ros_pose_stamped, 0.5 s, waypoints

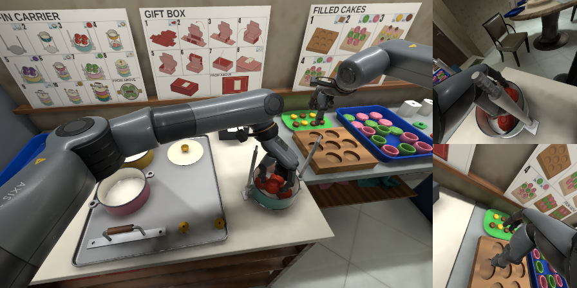R 624 -418 151, 0 0 -100, 94 -35 0, 76, tips 17 0 124, 28 93 125, 6 93 124, -13 40 67. L 408 -205 82, -17 12 -98, 54 84 1, 23, tips 17 -19 124, 26 -73 125, 6 -44 68, -13 -41 61. Base. Head -7 43. Camera 132 -10 513, 72 -9 -69, -12 -99 0
right_pose: {position: {x: 0.6239, y: -0.4182, z: 0.1506}, orientation: {x: 0.822, y: 0.569, z: -0.002, w: 0.001}}
right_gripper: {position: 0.0763}
right_thumb: {thumb_x: 0.0169, thumb_y: 0.0001, thumb_z: 0.1238}
right_index: {index_x: 0.0278, index_y: 0.0927, index_z: 0.1246}
right_middle: {middle_x: 0.0056, middle_y: 0.0930, middle_z: 0.1245}
right_ring: {ring_x: -0.0131, ring_y: 0.0405, ring_z: 0.0669}
left_pose: {position: {x: 0.4083, y: -0.2048, z: 0.0820}, orientation: {x: -0.280, y: -0.954, z: -0.036, w: 0.099}}
left_gripper: {position: 0.0226}
left_thumb: {thumb_x: 0.0165, thumb_y: -0.0193, thumb_z: 0.1239}
left_index: {index_x: 0.0259, index_y: -0.0730, index_z: 0.1252}
left_middle: {middle_x: 0.0056, middle_y: -0.0437, middle_z: 0.0679}
left_ring: {ring_x: -0.0133, ring_y: -0.0414, ring_z: 0.0608}
base: {forward: 0.0000, left: 0.0000, turn_left: 0.000}
head: {pan: -0.122, tilt: 0.759}

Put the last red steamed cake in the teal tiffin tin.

right_pose: {position: {x: 0.6239, y: -0.4180, z: 0.1505}, orientation: {x: 0.822, y: 0.569, z: -0.002, w: 0.001}}
right_gripper: {position: 0.0761}
right_thumb: {thumb_x: 0.0162, thumb_y: 0.0006, thumb_z: 0.1239}
right_index: {index_x: 0.0279, index_y: 0.0928, index_z: 0.1245}
right_middle: {middle_x: 0.0056, middle_y: 0.0932, middle_z: 0.1245}
right_ring: {ring_x: -0.0131, ring_y: 0.0404, ring_z: 0.0674}
left_pose: {position: {x: 0.4072, y: -0.2041, z: 0.0613}, orientation: {x: -0.280, y: -0.954, z: -0.036, w: 0.098}}
left_gripper: {position: 0.0079}
left_thumb: {thumb_x: 0.0173, thumb_y: -0.0233, thumb_z: 0.1236}
left_index: {index_x: 0.0260, index_y: -0.0692, index_z: 0.1243}
left_middle: {middle_x: 0.0056, middle_y: -0.0437, middle_z: 0.0678}
left_ring: {ring_x: -0.0132, ring_y: -0.0409, ring_z: 0.0610}
